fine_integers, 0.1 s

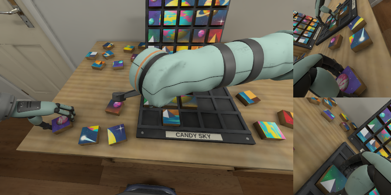R 483 15 41, 0 0 -100, 100 2 0, 52, tips 13 7 104, 18 71 106, 3 71 106. L 385 298 18, 0 0 -100, -57 82 0, 45, tips 13 -8 105, 18 -66 105, 3 -66 105. Base. Head 4 32. Camera 258 8 332, 61 6 -79, 7 -100 -2
48261,1538,4132,21979,22416,-27,5186,1258,686,10444,1809,7135,10559,328,7129,10556,38492,29810,1777,9432,-29950,57,4536,1327,-825,10467,1768,-6623,10534,297,-6619,10539,0,0,0,757,5660

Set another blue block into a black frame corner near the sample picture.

48328,1433,5751,21985,22410,-28,5190,1264,667,10442,1806,7116,10561,328,7116,10560,38488,29608,3102,9304,-29988,64,3036,1411,-2541,10263,1763,-5676,10442,397,-5770,10390,16,-8,-1,743,5643
